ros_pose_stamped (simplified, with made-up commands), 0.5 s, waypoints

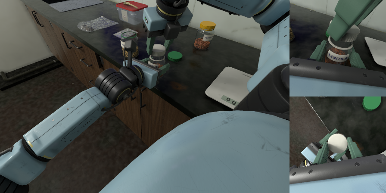R 335 -372 146, 32 -14 -94, -39 -92 0, 49. L 337 -382 81, 13 -97 -20, -99 -13 1, 59. Camera 77 -56 363, 48 -48 -74, -71 -71 0
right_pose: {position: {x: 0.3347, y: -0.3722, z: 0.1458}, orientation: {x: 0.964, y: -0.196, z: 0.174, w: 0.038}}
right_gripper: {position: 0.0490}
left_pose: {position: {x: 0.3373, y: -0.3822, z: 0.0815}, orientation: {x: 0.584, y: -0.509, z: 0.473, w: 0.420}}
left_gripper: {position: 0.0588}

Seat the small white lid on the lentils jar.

right_pose: {position: {x: 0.3339, y: -0.3719, z: 0.1421}, orientation: {x: 0.964, y: -0.196, z: 0.174, w: 0.038}}
right_gripper: {position: 0.0395}
left_pose: {position: {x: 0.3364, y: -0.3820, z: 0.0824}, orientation: {x: 0.583, y: -0.509, z: 0.473, w: 0.421}}
left_gripper: {position: 0.0493}
